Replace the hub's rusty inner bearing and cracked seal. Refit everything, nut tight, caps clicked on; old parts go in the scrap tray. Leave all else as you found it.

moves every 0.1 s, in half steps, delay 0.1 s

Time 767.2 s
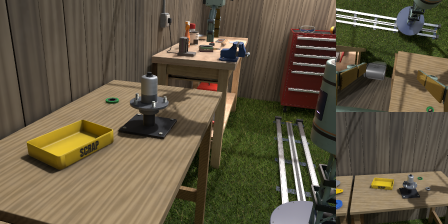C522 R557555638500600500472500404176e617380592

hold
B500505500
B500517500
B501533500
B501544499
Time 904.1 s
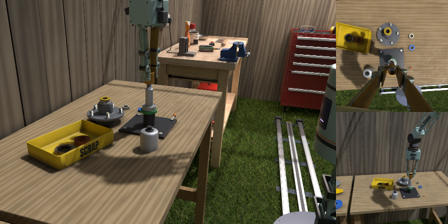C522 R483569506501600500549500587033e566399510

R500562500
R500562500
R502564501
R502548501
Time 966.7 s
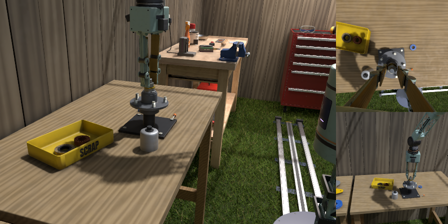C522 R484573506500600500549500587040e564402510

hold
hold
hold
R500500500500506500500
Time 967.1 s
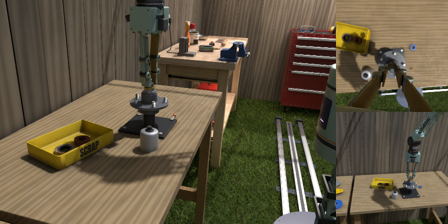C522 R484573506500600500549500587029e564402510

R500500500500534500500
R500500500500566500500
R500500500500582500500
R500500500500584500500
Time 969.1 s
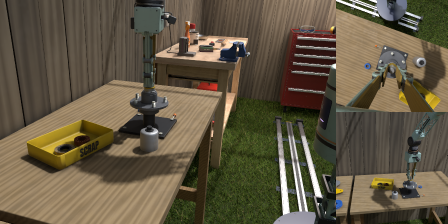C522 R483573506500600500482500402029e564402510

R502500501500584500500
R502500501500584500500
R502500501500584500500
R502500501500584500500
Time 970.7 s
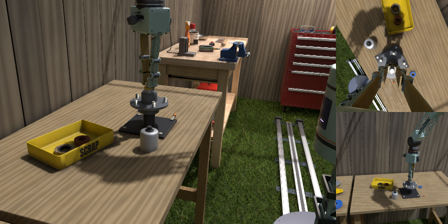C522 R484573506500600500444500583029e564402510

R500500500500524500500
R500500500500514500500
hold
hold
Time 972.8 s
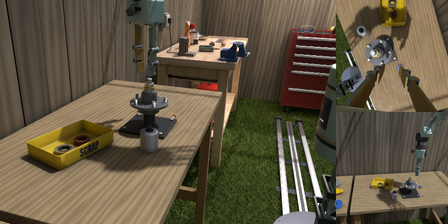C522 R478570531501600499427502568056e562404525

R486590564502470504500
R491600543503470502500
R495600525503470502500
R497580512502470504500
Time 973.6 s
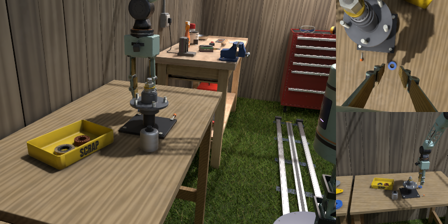C522 R475600547501600499406501534056e547424536

hold
R500526500500500500500
R500548500
R500560500
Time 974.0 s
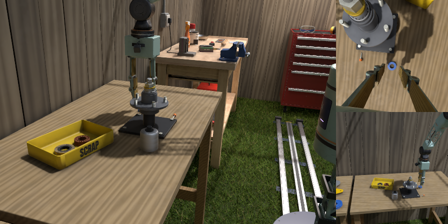C522 R475602546500600500406500533056e546424535

R500548500
R502528501
hold
hold
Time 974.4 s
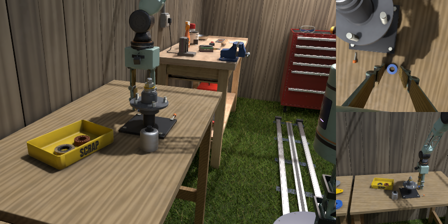C522 R475612546501600500406501533056e542431536

hold
hold
hold
R498500499500500500460
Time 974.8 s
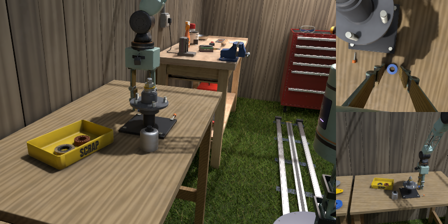C522 R475612547500600500406500533056e542431536

R498500499500500500460
R500500500500500500460
R502500501500500500460
R500500500500500500490
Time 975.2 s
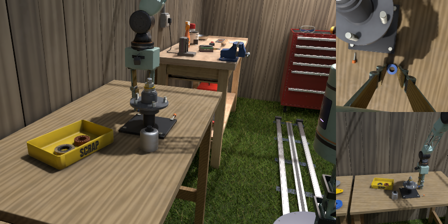C522 R475612546500600500406500533039e542431536

R500500500500500500490
R500492500500500500490
R500480500
R501452498
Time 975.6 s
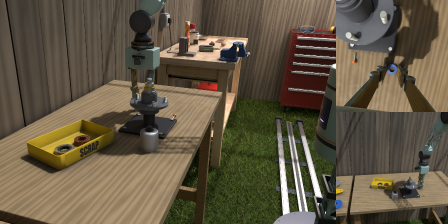C522 R475612547500600500406500533039e542431536

R500422496
R504398486
R505392473
R510400455499498497500
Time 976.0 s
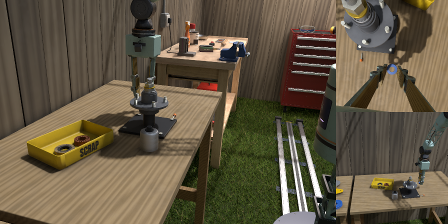C522 R475600546499600500406499533039e549420534

R513410438
R517418424
R519424416
R519430412
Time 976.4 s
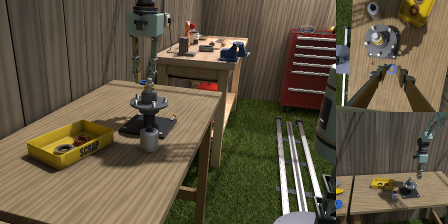C522 R478577534499600500405499532039e559407526

R520432410498498496500
R518442413
R519458421
R513486438
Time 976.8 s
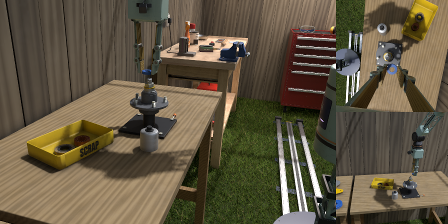C522 R482563515499600501405499532039e568397515

R508512463
R502522485498498499500
R500516496
hold
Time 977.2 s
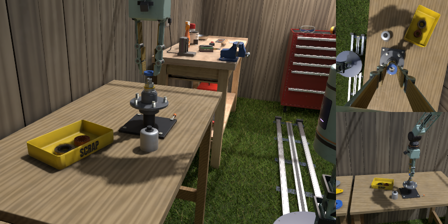C522 R483563506500600501405500531039e569397510

hold
hold
R500508500
R500520500
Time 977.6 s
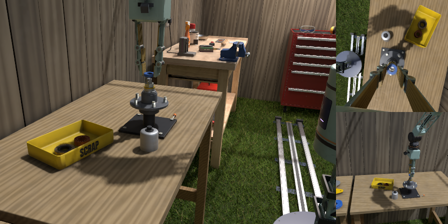C522 R484564506500600500405500531039e569397510

R498530499
R500532500
R500528500
R500524500
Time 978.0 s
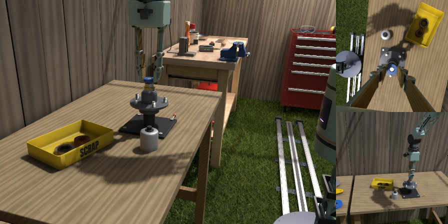C522 R483569506500600500405500531039e566400510

R500516500
hold
hold
R500502500500500500513
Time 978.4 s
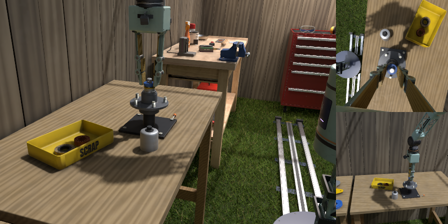C522 R483572506500600500405500531039e564402510

hold
hold
hold
hold
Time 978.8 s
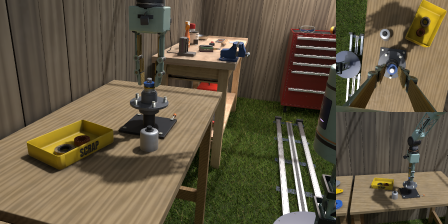C522 R483572506500600500405500531048e564402510

hold
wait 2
R500468500
R502440501500500500476
R509434508501500498500
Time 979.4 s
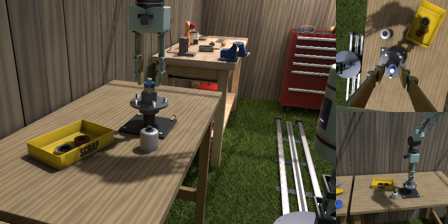C522 R483571506500600500405500531052e565401510

R515462518504500498500
R526502534505500496500
R542530548505500499500
R548554556505500499500
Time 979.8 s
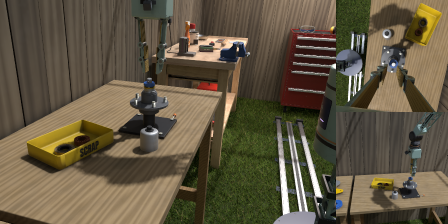C522 R487562510501600502405500531029e571395511

R553562556505500499500
R551566555506500497500
R550566557
R547570553506500497500
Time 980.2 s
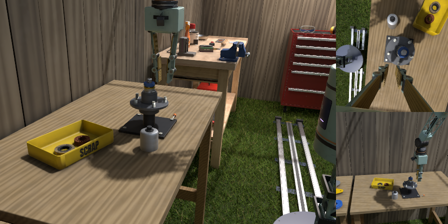C522 R496573520501600504405500531028e569397517

R545574550506500497500
R535580539506500497500
R528580531507500500500
R518566517507500500500
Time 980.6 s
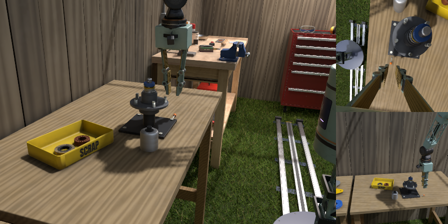C522 R506588531503600507405501531028e562404522

R508542507507500500500
R502520501
hold
hold
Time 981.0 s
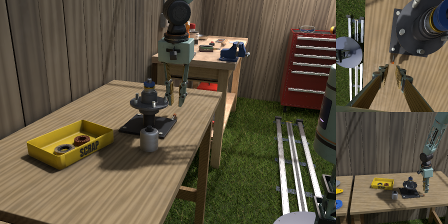C522 R509601534504599511405500531028e556410522

hold
R498524499
R498546499
R498558499
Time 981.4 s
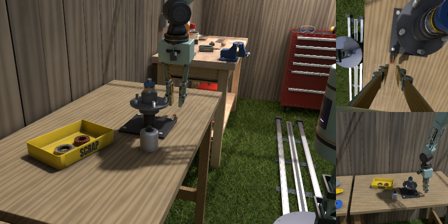C522 R509602534504599512405500531028e555411522

R500548500
R500526500
R500510500
hold
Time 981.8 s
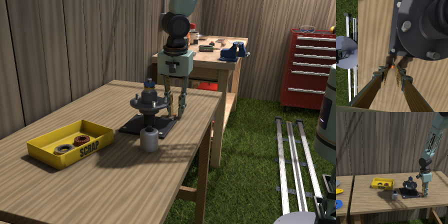C522 R509612534504599512405500531028e549419522

R500500500
hold
hold
R500500500500500500472
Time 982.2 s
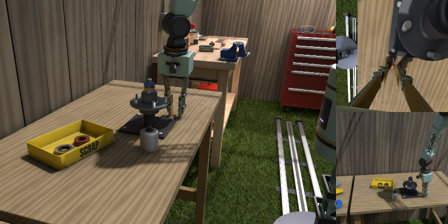C522 R509612534504599512405500531028e549419522

hold
hold
hold
hold
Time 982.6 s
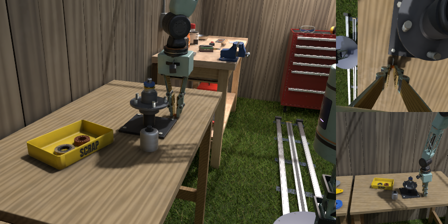C522 R509612534504599512405500531011e549418522

hold
R500492500
R500480500
R498456499498500499500
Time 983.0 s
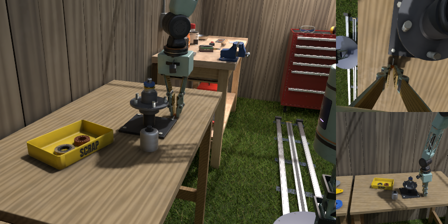C522 R509612534504599512405500531010e550418522

R495428497496500500500
R487410490496500500500
R477404484496500500500
R465410477494500499500
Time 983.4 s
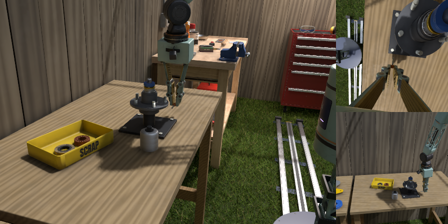C522 R508598533502599510405499531010e558408522

R456414472493500500500
R451418469493498500500
R446422466493498500500
R446432466493500500500
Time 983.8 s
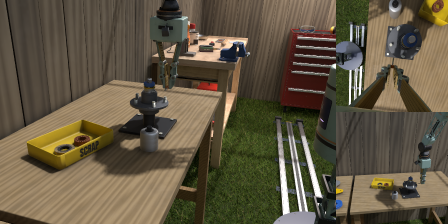C522 R499579528502600506405500530010e567399520

R452448467495500501500
R463474476494500503500
R478502487494500503500
R489514496494500503500
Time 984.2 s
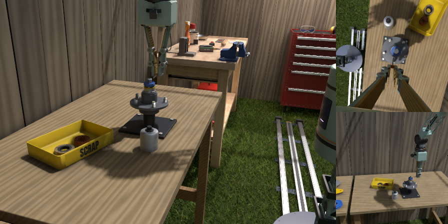C522 R490568522501600503405501530010e569397518

hold
hold
hold
hold
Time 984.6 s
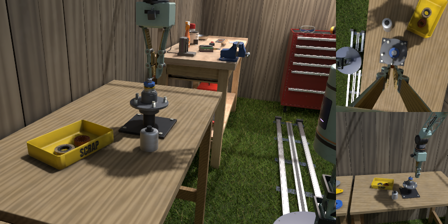C522 R488569521500600500405500530010e568398519

hold
R499502495
R495502488
R495502485
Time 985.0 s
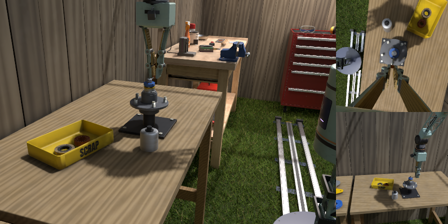C522 R488570520500600500405500530010e568398518

R496500486
hold
R500500496
hold
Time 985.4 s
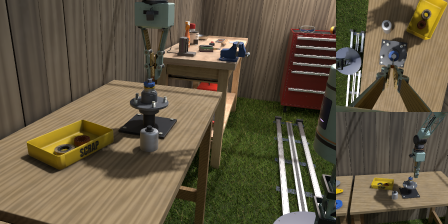C522 R487570518500600500405500530010e567399517

hold
R495500485
R491500472
R490500469
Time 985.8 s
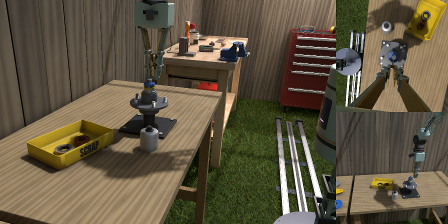C522 R487570516500600500405500530010e567399516

R494500475
hold
R498500496497498501500
hold
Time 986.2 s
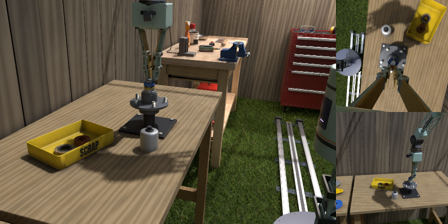C522 R486570512500600501405500530010e566399513

hold
R501500498500502500516
hold
R501500498500500500500
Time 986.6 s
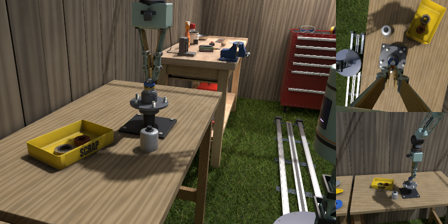C522 R485570512500600499405500530013e566399514

R500500500
hold
hold
R500480500
R499458497
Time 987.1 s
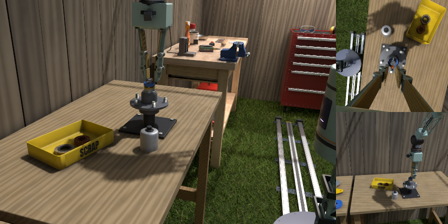C522 R485570512500600500405500530026e566399514

R501448482
R500460461501500498540
R500492428501500498540
R501520403501500498540
